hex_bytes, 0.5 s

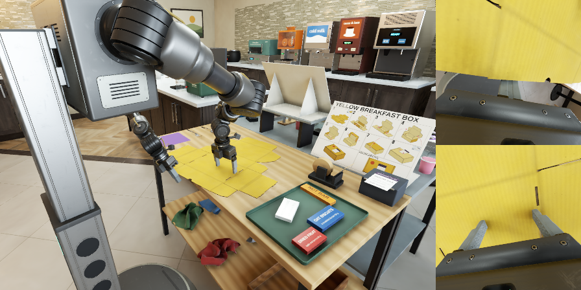R 29 552 982, 12 98 13, 74 0 -67, 95. L -195 595 945, 50 87 -6, 67 -43 -61, 0. Base. Camera 1349, -1 41 91, 100 2 0

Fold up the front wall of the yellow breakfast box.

7FE8087FE80080080022E91A8FB61C800800800FFF800800800
